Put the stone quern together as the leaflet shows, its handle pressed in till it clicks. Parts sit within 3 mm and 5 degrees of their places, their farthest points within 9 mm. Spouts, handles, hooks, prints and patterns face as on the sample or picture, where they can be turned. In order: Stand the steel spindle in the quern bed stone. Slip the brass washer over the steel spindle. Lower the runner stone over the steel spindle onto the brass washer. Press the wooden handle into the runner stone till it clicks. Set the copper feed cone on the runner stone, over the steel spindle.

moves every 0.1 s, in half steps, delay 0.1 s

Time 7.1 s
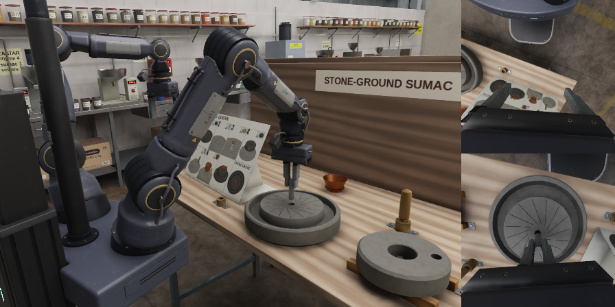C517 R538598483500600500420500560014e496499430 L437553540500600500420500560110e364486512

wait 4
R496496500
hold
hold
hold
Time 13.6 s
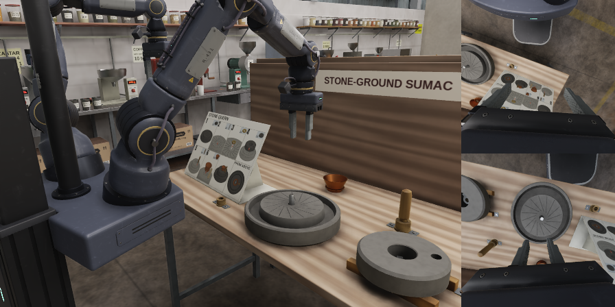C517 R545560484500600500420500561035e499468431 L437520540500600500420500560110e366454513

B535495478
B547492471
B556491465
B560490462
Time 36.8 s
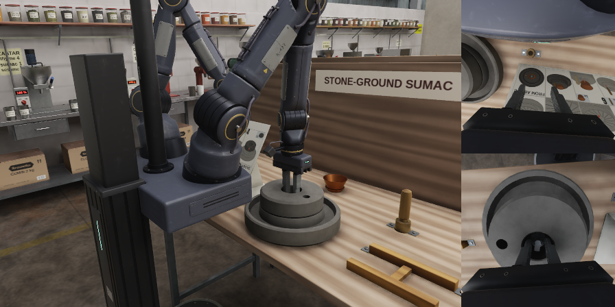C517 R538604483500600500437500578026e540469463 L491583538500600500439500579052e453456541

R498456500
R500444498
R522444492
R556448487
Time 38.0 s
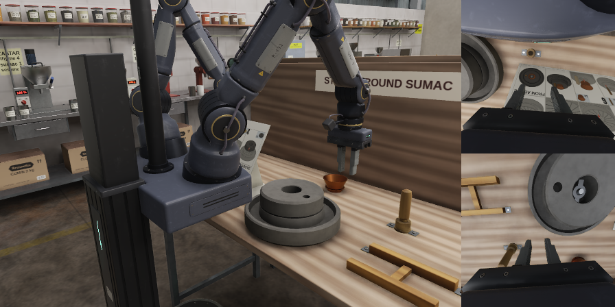C517 R582584473500600501438500578026e538469440 L491583537500600500439500579052e453456541

R604484478
R604484478
R598488477
R596490476498502498500
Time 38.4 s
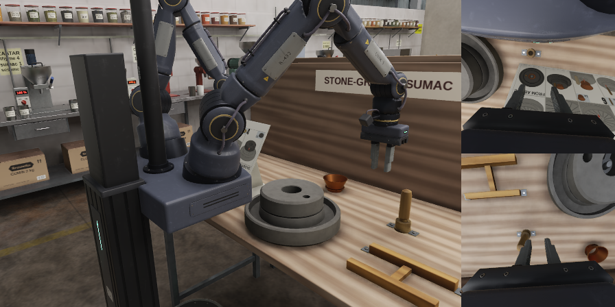C517 R604581468500600500438500578026e547476440 L491583537500600500439500579052e453456541

R577498483
R553506488
R528510493500500500500
R509504498
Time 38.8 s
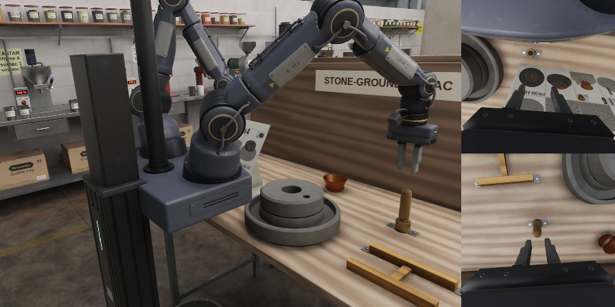C517 R616583466500600500438500579026e554483441 L491583537500600500439500579052e453456541

hold
hold
R498498500
R498502500500500500529
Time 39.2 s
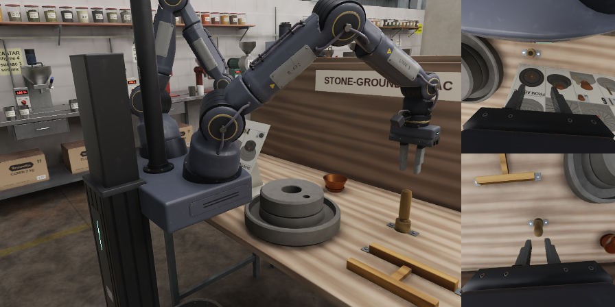C517 R617583466500600500438500579026e554483441 L491583537500600500439500579052e453456541

R498516500
R496530501
R496542501
R498548502e519526498
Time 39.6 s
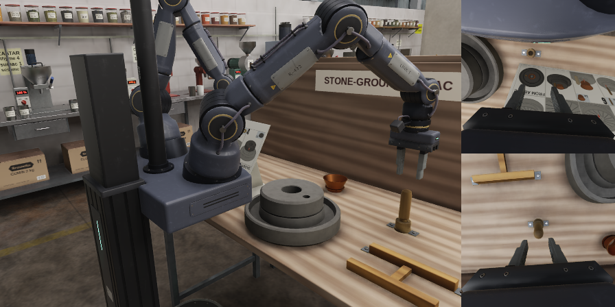C517 R617588466500600500438500579056e556486441 L491583537500600500439500579052e453456541

R498552502
R498552502
R496552501
R498548502
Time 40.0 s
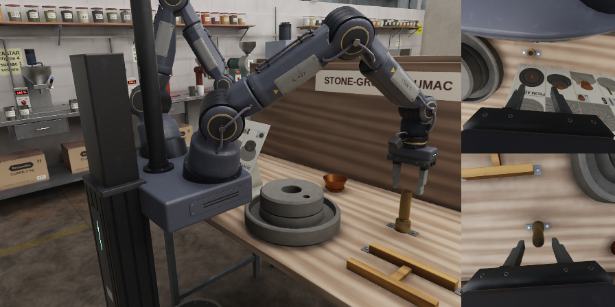C517 R617600466500600500438500579055e560492442 L491583537500600500439500579052e453456541

R498544500
R498538500
R498520500
R498504502500500498500
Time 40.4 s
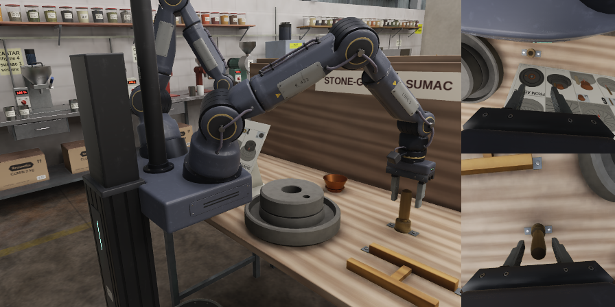C517 R617608466500600500438500579055e563497442 L491583537500600500439500579052e453456541

hold
hold
R498498500500500500460
R498498500500500500460
R498498502500500500460
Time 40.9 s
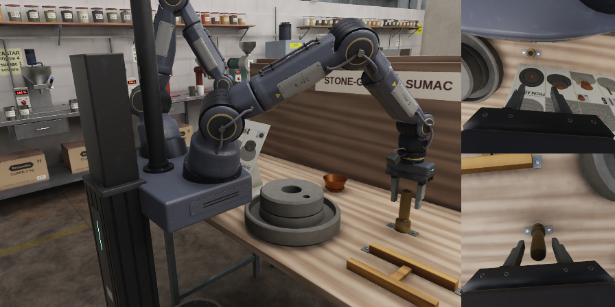C517 R617608466500600500438500579055e563497442 L491583537500600500439500579052e453456541

R498498502500500500460
R498498502500500500462
hold
R496494499
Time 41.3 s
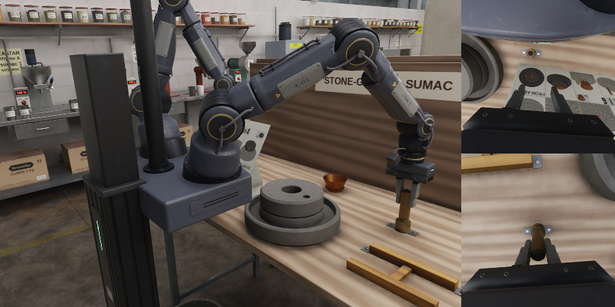C517 R617608466500600500438500579026e563497443 L491583537500600500439500579052e453456541

R496480499
R496460499
R491442502
R479434502
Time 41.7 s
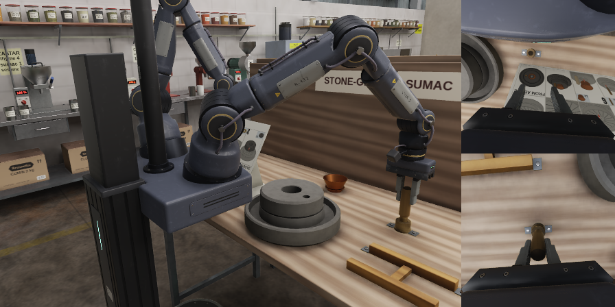C517 R616603466500600500438500579026e560492442 L491583537500600500439500579052e453456541

R449434502
R418438502
R397446504
R389454504
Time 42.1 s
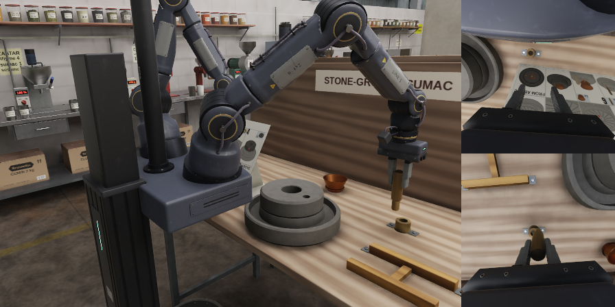C517 R605590466501600500438500579026e549478440 L491583537500600500439500579052e453456541

R387460504
R387462504
R387462504
R389462504
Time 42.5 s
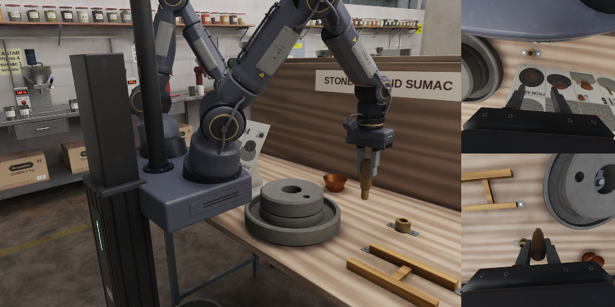C517 R582582467501600500438500579026e533466437 L491583537500600500439500579052e453456541

R387462504
R389464502
R389474504
R399488504
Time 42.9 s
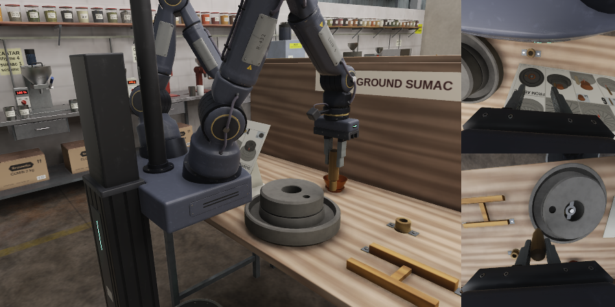C517 R559575468501600500438500579026e515458433 L491583537500600500439500579052e453456541

R430510502
R461524502
R484520501
hold
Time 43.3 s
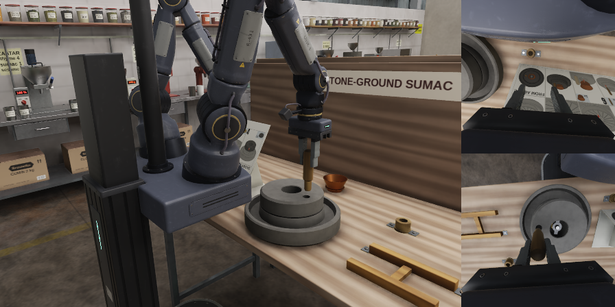C517 R546577468500600500438500579026e513457433 L491583538500600500439500579052e453456541

hold
hold
R500508500
R500518500
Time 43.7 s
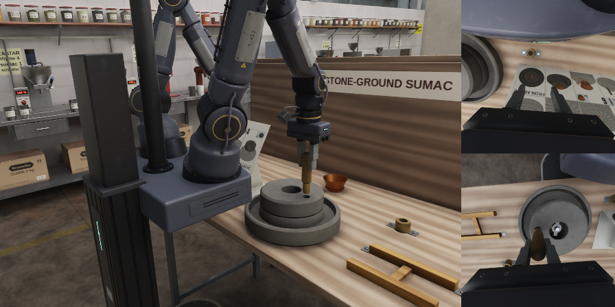C517 R546578468500600500438500579026e514458433 L491583538500600500439500579052e453456541

R498522500 L498500500
R498522500
R498526500
R498530502
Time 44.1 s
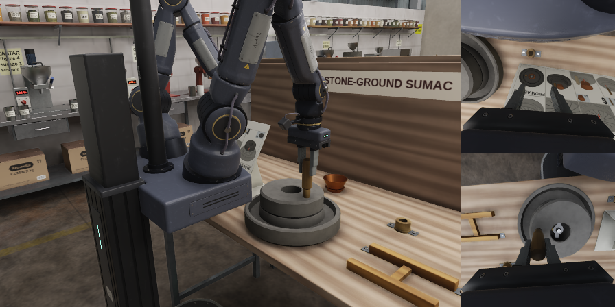C517 R547583468500600500438500579026e519459435 L491583537500600500439500579052e453456541

R498528500
R498524500
R498522500
R498520500e526512503
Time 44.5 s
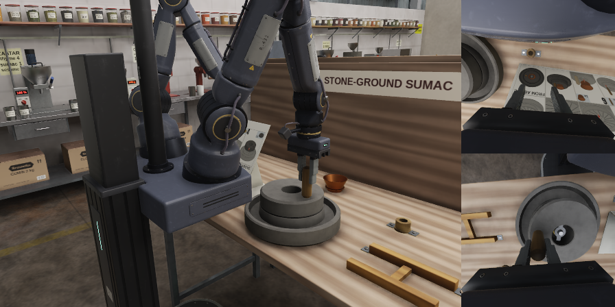C517 R547588468500600500438500579026e525461437 L491583537500600500439500579052e453456541

R498524500
R496528501
R498516502
R496500501
